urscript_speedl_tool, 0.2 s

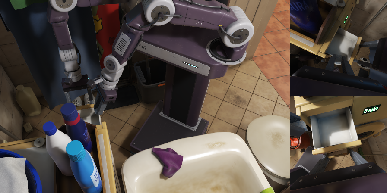R -295 967 699, 8 94 -33, -97 0 -23, 82. L -198 888 624, -35 93 -14, -43 -3 90, 25. Camera 1760, 0 79 61, 100 0 0

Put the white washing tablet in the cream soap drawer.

speedl(in_tool([0.000, 0.000, 0.000, 0.00, 0.00, 0.00]), a=5) # right
rq_move(96) # right
speedl(in_tool([0.146, 0.038, 0.185, 0.27, 0.22, -0.33]), a=5) # left
rq_move(224) # left
